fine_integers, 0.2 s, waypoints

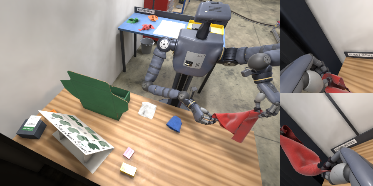R 490 173 266, 7 99 -13, 99 -6 12, 0, tips 13 40 125, 20 51 126, 4 50 126, -13 47 122, -28 49 109. L 540 277 459, 29 6 -96, -69 -68 -25, 0, tips 16 -41 123, 21 -55 125, 4 -55 125, -13 -52 122, -28 -53 110. Base. Camera 1003 -134 962, -62 -18 -76, -30 95 2
49046,17315,26561,-13028,-13701,-12797,0,1282,3980,12476,2042,5052,12555,350,4970,12640,-1273,4657,12179,-2776,4895,10949,54007,27672,45853,-27087,11658,-3654,0,1562,-4150,12258,2109,-5512,12456,379,-5466,12457,-1279,-5158,12204,-2767,-5344,10964,0,0,0

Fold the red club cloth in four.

49069,15870,29224,-14805,-15783,-11619,0,1673,5513,11858,2067,4239,12292,479,4465,12312,-1273,4650,12179,-2769,4891,10949,53341,31765,42887,-26454,14257,-5436,0,1602,-4925,11974,2040,-5060,12264,389,-5348,12411,-1279,-5150,12204,-2761,-5340,10965,8,-4,6
